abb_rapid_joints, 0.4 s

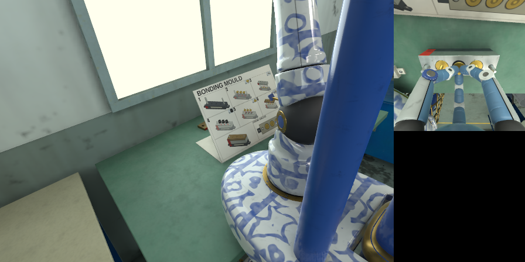R joints 32 25 -26 133 25 27 42, 248 -267 904, 0 1 -100, -50 -86 -1, 3, tips 0 -10 145, 8 4 146, -8 4 145. Torso joints 577. Base. Camera -137 398 1375, 72 -46 -52, -59 -79 -12
MoveAbsJ [31.6,24.5,-26.3,133.4,25.0,26.9,41.8], vmax, fine, tool0;
g_MoveTo 2.6;
Set_thumb [0.0,-9.6,145.3];
Set_index [7.9,4.2,145.6];
Set_middle [-8.4,3.9,145.3];
Set_torso [577.0];
Set_base [0.0,0.0,0.0];

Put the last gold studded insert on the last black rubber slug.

MoveAbsJ [33.0,26.1,-24.7,133.5,26.7,25.2,40.3], vmax, fine, tool0;
g_MoveTo 0.0;
Set_thumb [0.0,-3.2,141.9];
Set_index [-2.2,-1.0,139.7];
Set_middle [1.6,-0.1,140.3];
Set_base [0.1,0.1,0.0];
